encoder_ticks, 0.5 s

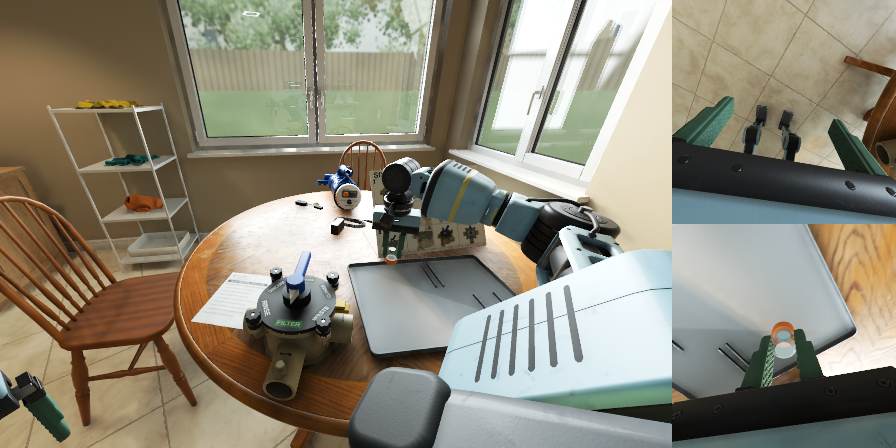R joints -22 85 62 91 86 -98 -113, 386 -637 893, 1 -1 -100, 94 33 1, 24. L joints 126 14 -85 84 94 -97 70, 538 30 928, 0 0 -100, 0 -100 0, 110. Torso joints 339. Base. Head -56 27. Camera 187 -76 1269, 50 -74 -45, -83 -56 0
1796,3016,2756,3084,3032,937,765,24,3485,2212,1081,3000,3114,950,2841,110,339,0,0,2048,1410,2355

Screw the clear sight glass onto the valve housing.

1834,3069,2742,3295,3107,919,618,0,3485,2212,1081,3000,3114,950,2841,110,339,0,0,2048,1410,2353
